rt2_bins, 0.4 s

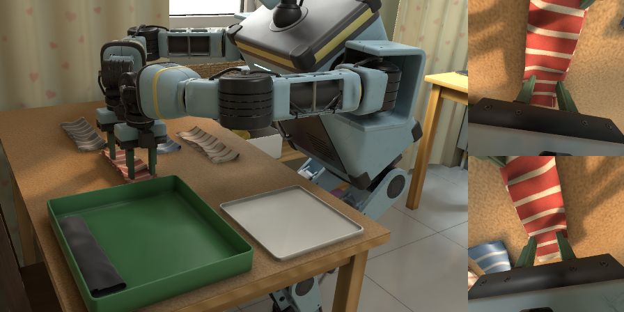R 535 -142 16, 0 1 -100, 100 4 0, 39. L 524 -13 17, 1 1 -100, -100 -5 -1, 41. Base. Camera 833 968 506, -46 -80 -40, -88 48 5

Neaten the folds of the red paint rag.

0 128 128 126 128 128 128 164 128 128 124 128 129 128 167 128 128 128
